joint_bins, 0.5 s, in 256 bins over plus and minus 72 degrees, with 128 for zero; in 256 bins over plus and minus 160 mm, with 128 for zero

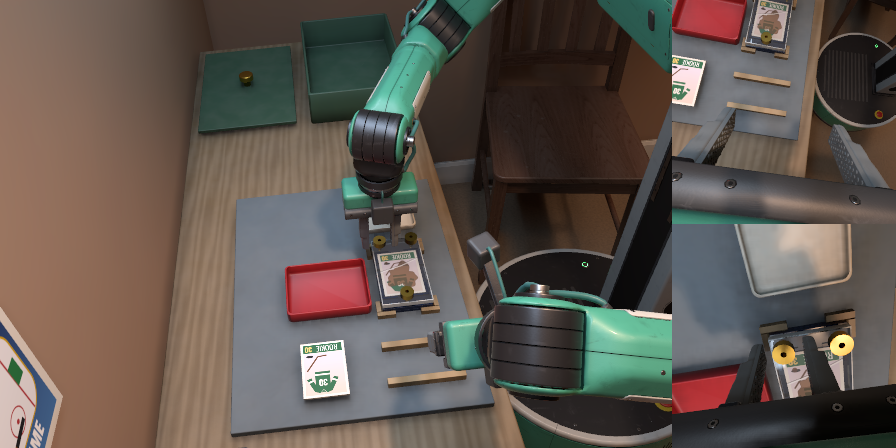R joints 47 -4 -66 74 -139 98 158, 542 123 851, 0 -1 -100, -100 7 0, 36. L joints 11 57 -2 98 -84 98 -78, 489 426 985, -3 -61 -79, -100 6 -1, 90. Torso joints 727. Camera 680 830 1603, -7 -71 -70, -99 15 -6

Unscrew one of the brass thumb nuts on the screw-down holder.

128 128 128 128 128 128 128 0 128 128 128 128 128 128 128 209 128
